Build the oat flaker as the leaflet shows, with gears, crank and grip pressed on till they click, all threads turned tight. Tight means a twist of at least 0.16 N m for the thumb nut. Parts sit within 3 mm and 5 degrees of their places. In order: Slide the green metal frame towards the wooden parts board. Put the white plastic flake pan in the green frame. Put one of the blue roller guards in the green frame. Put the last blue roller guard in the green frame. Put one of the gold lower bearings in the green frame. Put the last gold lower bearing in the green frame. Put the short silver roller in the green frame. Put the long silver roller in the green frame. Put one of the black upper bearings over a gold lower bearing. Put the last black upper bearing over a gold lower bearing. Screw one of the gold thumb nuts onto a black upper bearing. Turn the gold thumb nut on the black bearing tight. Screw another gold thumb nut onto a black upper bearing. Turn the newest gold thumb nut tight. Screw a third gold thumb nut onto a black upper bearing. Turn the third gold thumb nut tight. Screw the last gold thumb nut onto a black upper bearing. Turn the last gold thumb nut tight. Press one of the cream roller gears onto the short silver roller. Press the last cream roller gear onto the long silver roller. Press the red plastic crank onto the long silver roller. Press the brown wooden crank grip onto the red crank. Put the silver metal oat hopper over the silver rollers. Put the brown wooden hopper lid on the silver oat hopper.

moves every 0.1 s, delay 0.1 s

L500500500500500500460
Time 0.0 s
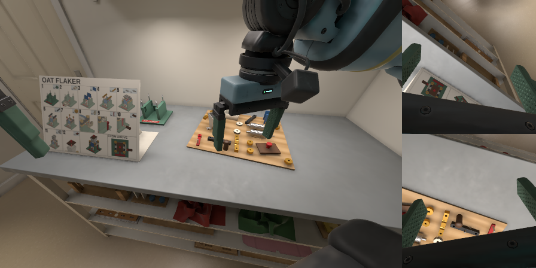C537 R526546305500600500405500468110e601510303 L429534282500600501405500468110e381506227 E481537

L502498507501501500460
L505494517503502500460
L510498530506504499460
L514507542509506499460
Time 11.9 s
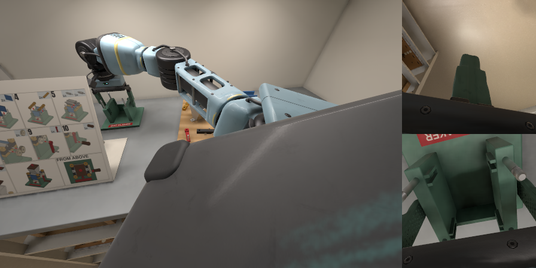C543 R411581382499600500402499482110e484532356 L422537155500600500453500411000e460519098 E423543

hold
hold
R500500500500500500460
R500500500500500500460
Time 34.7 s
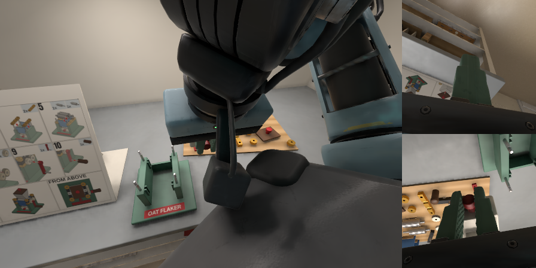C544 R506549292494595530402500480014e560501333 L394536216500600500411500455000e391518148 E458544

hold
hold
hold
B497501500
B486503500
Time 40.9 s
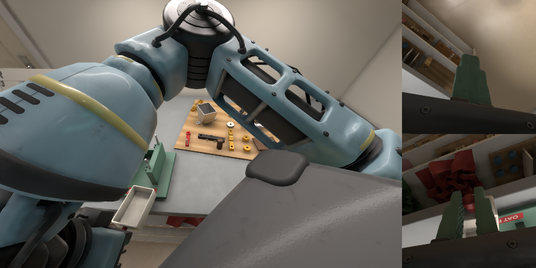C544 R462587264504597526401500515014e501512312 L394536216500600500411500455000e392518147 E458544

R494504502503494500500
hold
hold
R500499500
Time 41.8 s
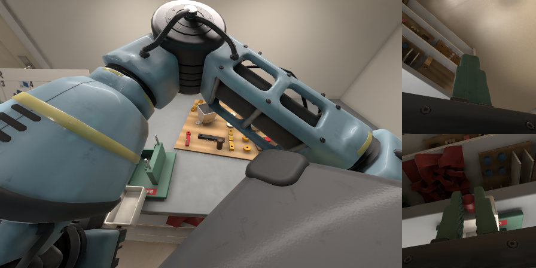C544 R459589266501595531400500504014e499513310 L394536216500600500411500455000e392518148 E458544

R501501514
R501500512
R501500511
hold
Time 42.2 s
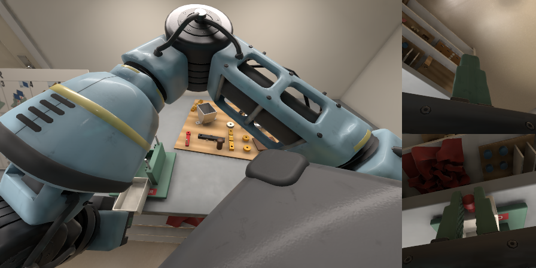C544 R460590272502595530400501504014e503514314 L394536216500600500411500455000e392518147 E458544

R500500502
hold
hold
R500500507
R500500516
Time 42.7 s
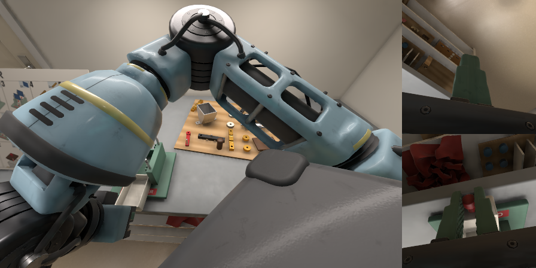C544 R460590274502595530400501504014e503514315 L394536216500600500411500455000e392518147 E458544

R501501526
R502500532e518498515
R502500533
R501500530
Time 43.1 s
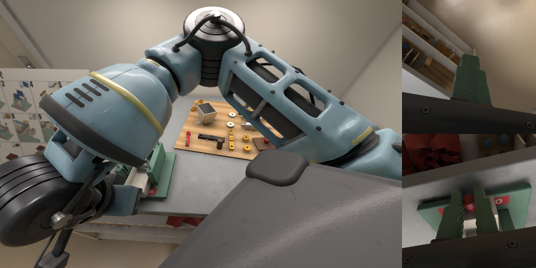C544 R460590284502595530400501504014e509514321 L394536216500600500411500455000e392518147 E458544

R501501522
R501500514501500500500
R500500506
hold
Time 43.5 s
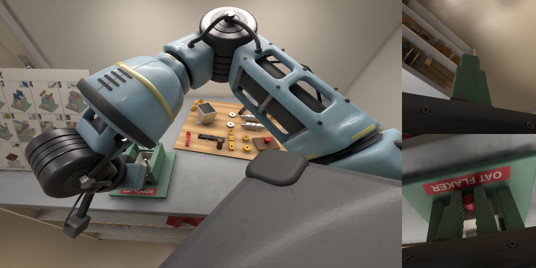C544 R461590294502595530400501504014e515514325 L394536216500600500411500455000e392518147 E458544

hold
hold
R500500500500500500510
hold
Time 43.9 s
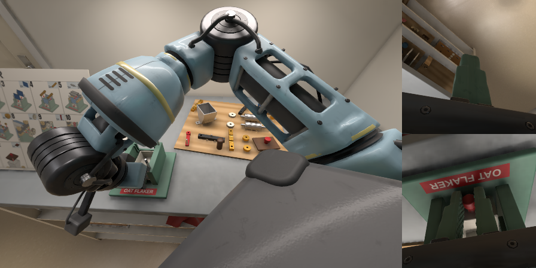C544 R461590295502595531400501504017e515514326 L394536216500600500411500455000e392518147 E458544

hold
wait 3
R500495490
R499489482
R501481483500501500500
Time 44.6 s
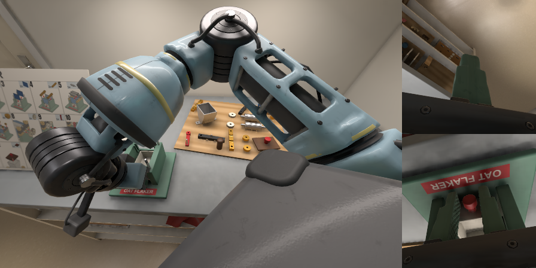C544 R461589293502595530400501504024e514514325 L394536216500600500411500455000e391518147 E458544

R504472490499503501500
R507460500499507502500
R510451509498510503500e525476503
R514450521498512504500e536476508
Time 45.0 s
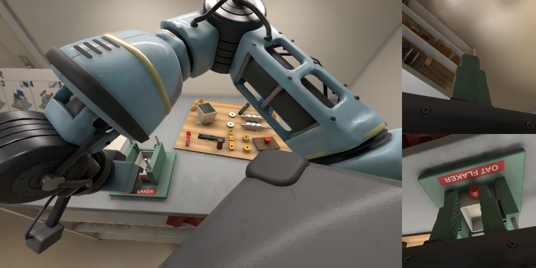C544 R462577289502595530400499509024e516508323 L394536216500600500411500455000e392518147 E458544

R518457532498513504500
R521474545497515504500
R521491554497516504500
R521501558497516504500e544511519
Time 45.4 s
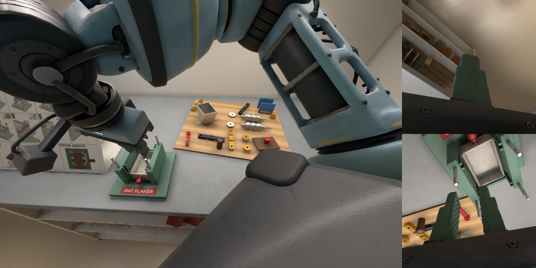C544 R470559302501597526405493529024e534502329 L394536216500600500411500455000e392518148 E458544

R522504558498517504500
R524504556498518504500
R526505555497519504500
R532506552497519504500e541516508
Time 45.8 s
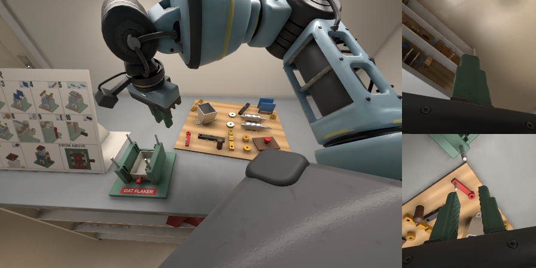C544 R479560327501598521416489553024e553508336 L394536216500600500411500455000e392518147 E458544

R538506549497519503500e543514504
R543504543497520503500e544514501
R547504538497520503500e545517499
R551504532497519503500e546516495
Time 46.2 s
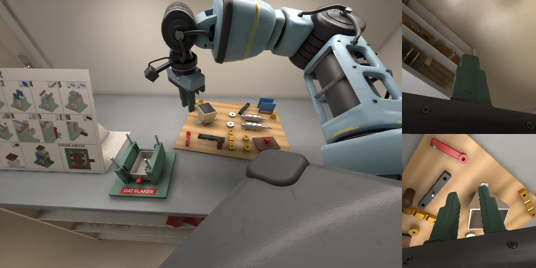C544 R496562348501599515436489576024e572515339 L394536216500600500411500455000e392518147 E458544

R555505527497519503500
R558505522497520502500
R558505520497519502500
R558504520497518501500
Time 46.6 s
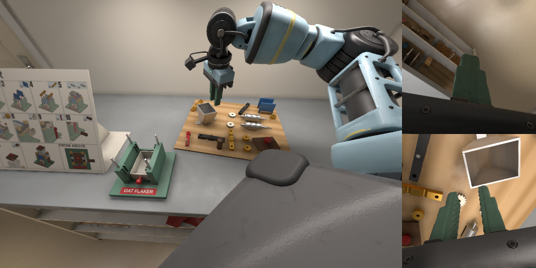C544 R519565361500600510462491592024e593523335 L394536216500600500411500455000e392518147 E458544

R558504519497518501500
R559505519497518501500
R559505519497516500500
R559505519497515500500
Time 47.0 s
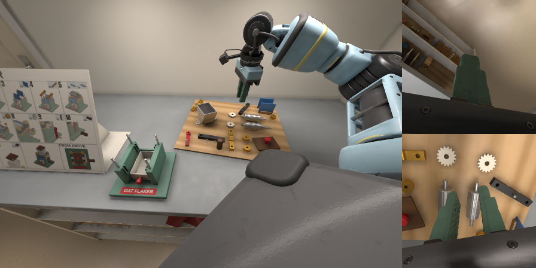C544 R545566369499600505489495599024e609534328 L394536216500600500411500455000e392518147 E458544

R557506519498514500500
R552508520498513500500
R546510520498511500500
R533510517499507499500
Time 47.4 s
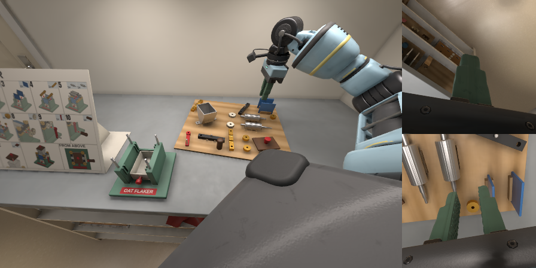C544 R570569378498600501511499599024e617540322 L394536216500600500411500455000e391518147 E458544

R520509513500504499500
R508505507
hold
R500500500500500500500
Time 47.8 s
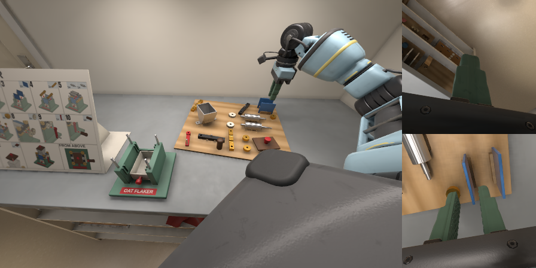C544 R580573384499600500519500598024e618542320 L394536216500600500411500455000e392518147 E458544

hold
R499501500
R499507500
R499515500
R499520500
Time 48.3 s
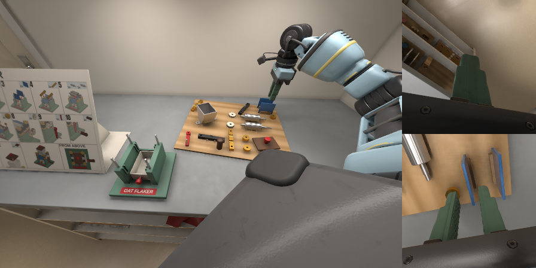C544 R580574384499600500519500598024e618542320 L394536216500600500411500455000e392518147 E458544

R499521500
R499516500
R500512500
hold
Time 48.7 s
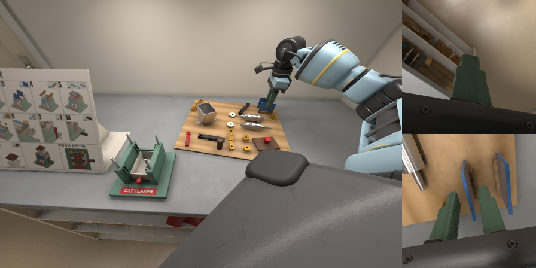C544 R580582384499600500519500598024e620543319 L394536216500600500411500455000e392518147 E458544

R500502500
hold
R500500500500500500476
hold
hold
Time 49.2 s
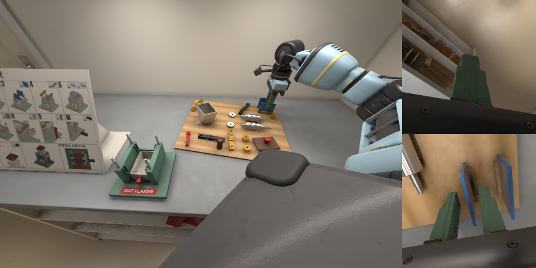C544 R580584384499600500519500598023e620543319 L394536216500600500411500455000e392518147 E458544

hold
hold
hold
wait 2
R500489500
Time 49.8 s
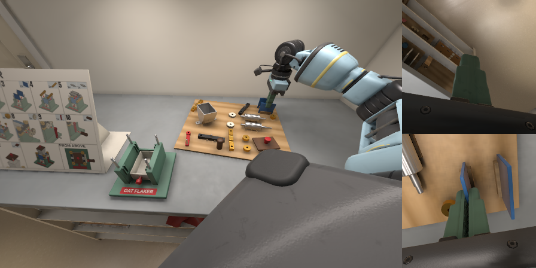C544 R580584384499600500519500598003e620543319 L394536216500600500411500455000e392518147 E458544

R498477499
R486472494
R471472488500499500500
R457474483
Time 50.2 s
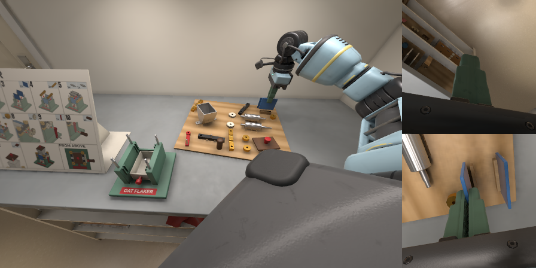C544 R577576382498600500519500598003e618542320 L394536216500600500411500455000e391518147 E458544

R449477480499499500500
R446479478499498500500
R445479478
R445479478500498501500
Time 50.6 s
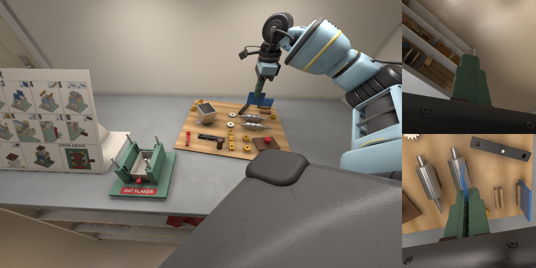C544 R556565374499600500516500599003e611537326 L394536216500600500411500455000e392518147 E458544

R445479478
R445479477500498500500e466479516
R446479476e464477514
R447478475500498500500e462478512
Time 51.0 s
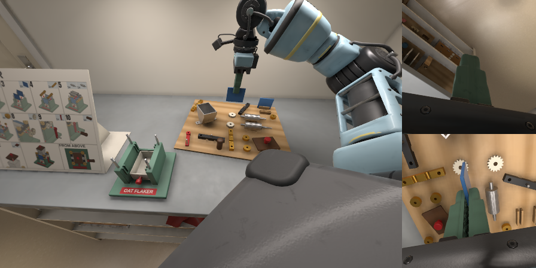C544 R532556364499600500514500599003e598529334 L394536216500600500411500455000e391518147 E458544

R447479474500498501500e459478510
R448479472500498501500e459479507
R449478470e457478504
R450479468500498500500e456479501
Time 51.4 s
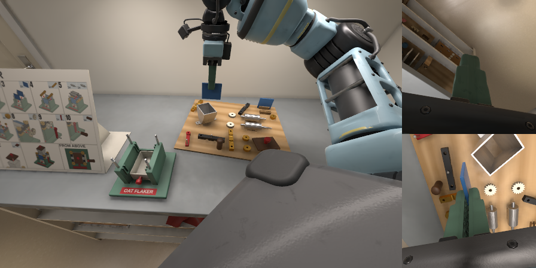C544 R509547352499600500511500599003e580519338 L394536216500600500411500455000e392518147 E458544

R451479466499498500500e455478497
R452479464499498500500
R454481464500498501500
R453487462500498501500
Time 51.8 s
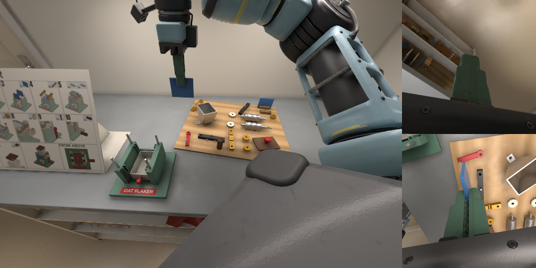C544 R488537338500600499509501600003e560509337 L394536216500600500411500455000e392518147 E458544

R454497462500498500500
R459517467e463497491
R466535473500499501500e473506496
R479546483500499501500
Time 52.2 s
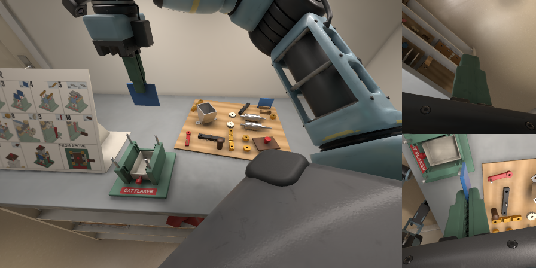C544 R468537322500600500506500600003e541505333 L394536216500600500411500455000e392518148 E458544

R490549493500499500500
R497540498
R500526500
R500512500500499501500
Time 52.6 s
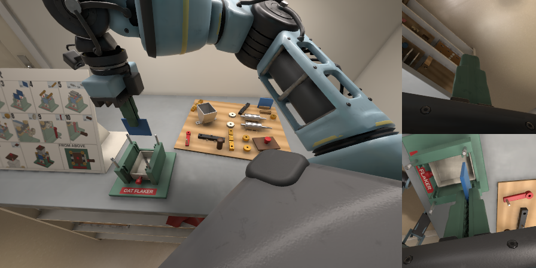C544 R462556317500600500505500600003e536512335 L394536216500600500411500455000e392518147 E458544

R500504500
hold
hold
R500508501
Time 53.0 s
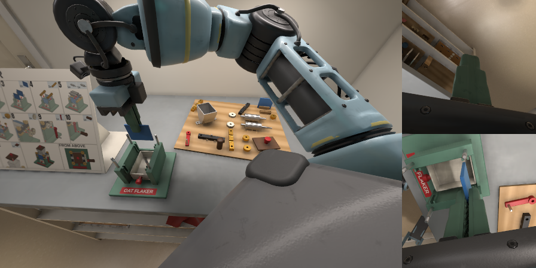C544 R462559317499600500504500600003e536514336 L394536216500600500411500455000e392518147 E458544

R500515501
R500515500
R500511500
hold
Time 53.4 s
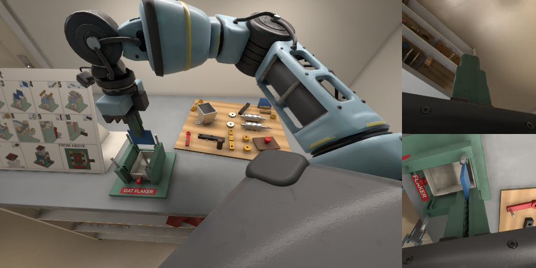C544 R462565317499600500504500600003e536516336 L394536216500600500411500455000e392518147 E458544

R500501500
hold
hold
R500508500
R500515500
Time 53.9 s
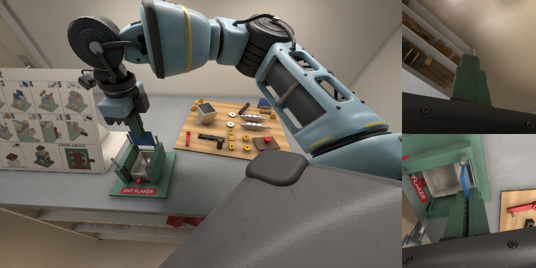C544 R461566317499600500504500600003e536517337 L394536216500600500411500455000e392518147 E458544

R500516500e499504501
R500512500
R500506500
hold
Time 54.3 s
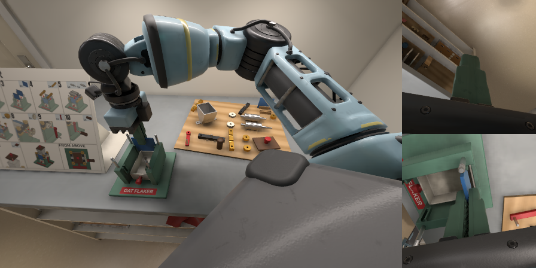C544 R462572317499600500504500600003e536519337 L394536216500600500411500455000e392518147 E458544

hold
R500501500500500500510
hold
hold
hold
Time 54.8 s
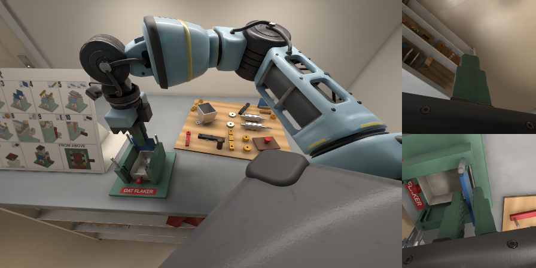C544 R462572317499600500504500600013e536519337 L394536216500600500411500455000e392518147 E458544

hold
hold
R500489500
R502478502
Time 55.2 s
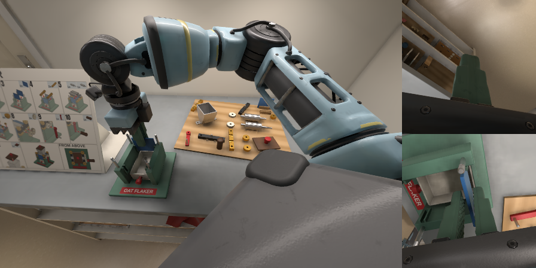C544 R462572317499600500504500600013e536519337 L394536216500600500411500455000e392518147 E458544

R510471507
R521471513500501500500
R534480522
R545490529500501500511e547500508
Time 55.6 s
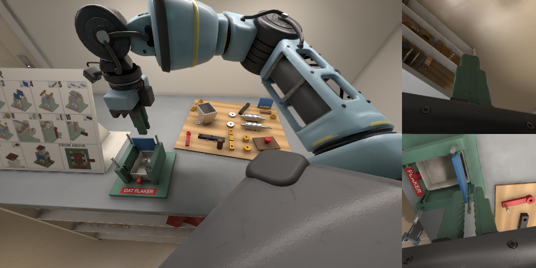C544 R466561320499600500505500600013e541515338 L394536216500600500411500455000e392518148 E458544

R551499533500502500500
R552503534500502499500
R552506534500502499500
R551505533
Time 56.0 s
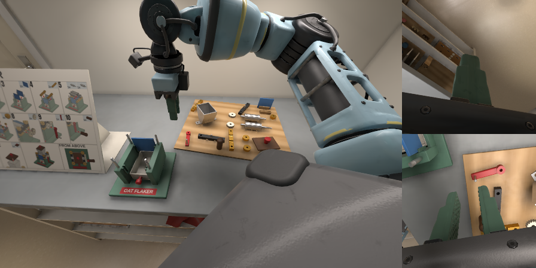C544 R487559334499600500507500600024e563518341 L394536216500600500411500455000e391518147 E458544

R552505533500502499500e549512494
R552506534500502499500
R552506534500502500500
R552506533500503500500
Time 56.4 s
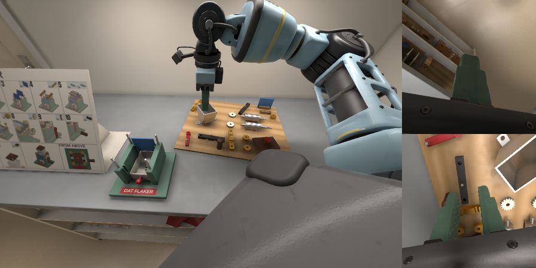C544 R510562348499600500510500600024e585524338 L394536216500600500411500455000e392518147 E458544

R552505533
R551505533500502499500
R552505534500502499500
R551506533500502499500
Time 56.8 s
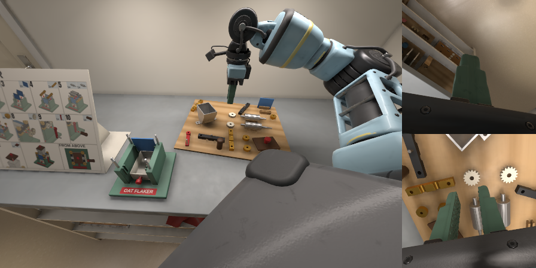C544 R533564363499600500513501599024e601532333 L394536216500600500411500455000e392518147 E458544

R552506533500502499500
R551505533501502499500
R552506534501502500500
R551506533500502500500
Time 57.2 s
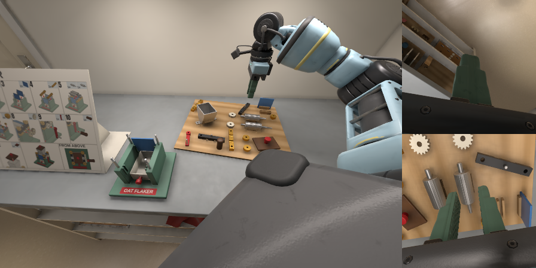C544 R556567378499600500516501599024e609536328 L394536216500600500411500455000e392518147 E458544

R547508531
R541510527501501499500
R530510520501501499500
R519508513
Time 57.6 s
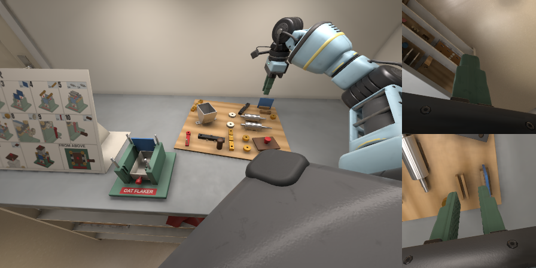C544 R577570391499600499518501598024e612538326 L394536216500600500411500455000e392518147 E458544

R508505507
hold
hold
hold
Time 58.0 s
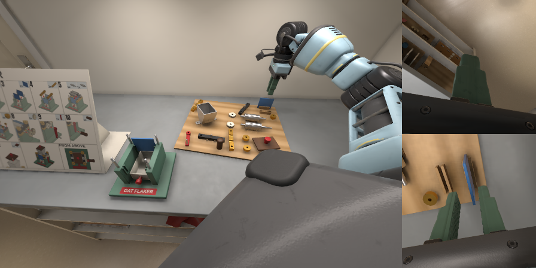C544 R582573395499600500519500598024e611538326 L394536216500600500411500455000e392518147 E458544

hold
hold
R500507500
R500515501
R501521501
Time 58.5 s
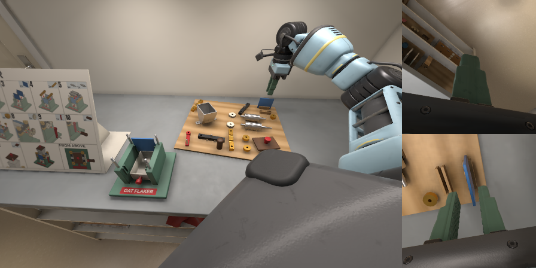C544 R582574395499600500518500598024e612539326 L394536216500600500411500455000e392518147 E458544

R501522500
R501518500
R500512500
R500506499
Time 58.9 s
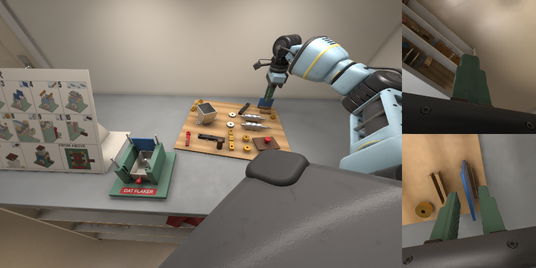C544 R582582395499600500519500598024e613540325 L394536216500600500411500455000e392518147 E458544

hold
hold
R500500500500500501476
hold
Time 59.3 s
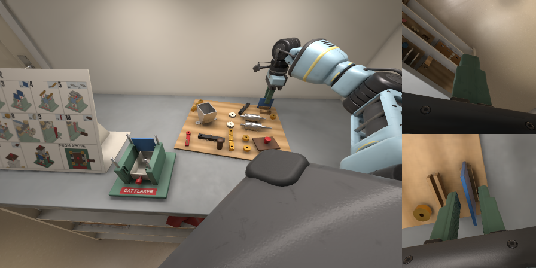C544 R582584395499600500519500598024e613541325 L394536216500600500411500455000e392518147 E458544

hold
hold
hold
hold
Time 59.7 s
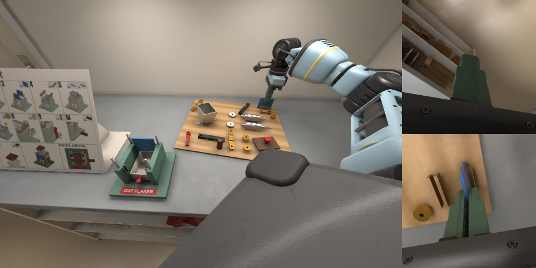C544 R582584395498600500519500598003e613541325 L394536216500600500411500455000e392518147 E458544

R500489500
R498478499
R488473493
R477474485
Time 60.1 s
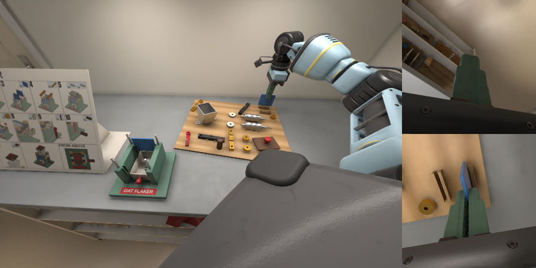C544 R581578394498600500519500598003e613540325 L394536216500600500411500455000e391518147 E458544

R464477477500499500500
R455480471
R452482469499499500500
R452482469499498500500
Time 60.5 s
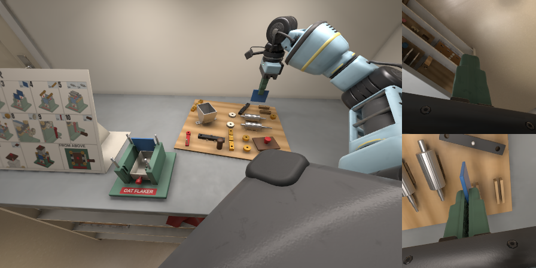C544 R565568383499600500518500598003e612539326 L394536216500600500411500455000e392518147 E458544

R451482469e486491508
R450482469e482488511
R451481469500499501500e479488512
R451482468500498501500e475487513
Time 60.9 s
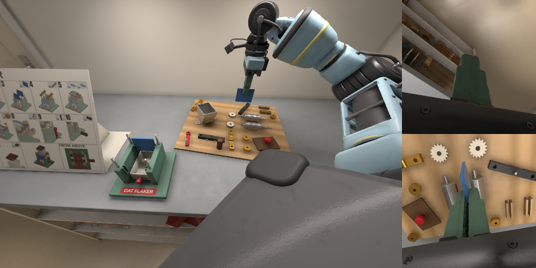C544 R543560370499600500516500599003e605535331 L394536216500600500411500455000e392518147 E458544

R452482469499498500500e472486513
R452482469499498500500e467483513
R451482469e466482511
R452482468500499500500
